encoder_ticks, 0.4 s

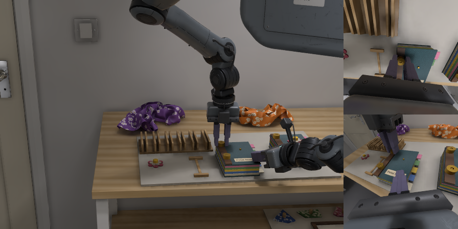R joints 30 -2 -105 54 20 -2 -133, 359 244 68, 40 82 -41, 90 -44 0, 0. L joints 46 55 -84 84 -55 -20 -41, 398 373 73, 0 0 -100, 47 -88 0, 21. Torso joints 774. Base. Camera -919 -149 731, 82 43 -38, 47 -88 1
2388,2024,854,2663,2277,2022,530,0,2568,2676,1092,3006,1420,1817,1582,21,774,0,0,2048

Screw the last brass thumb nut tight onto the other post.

2387,2024,854,2660,2272,2018,530,0,2640,2674,985,3011,1449,1853,994,0,774,0,0,2048
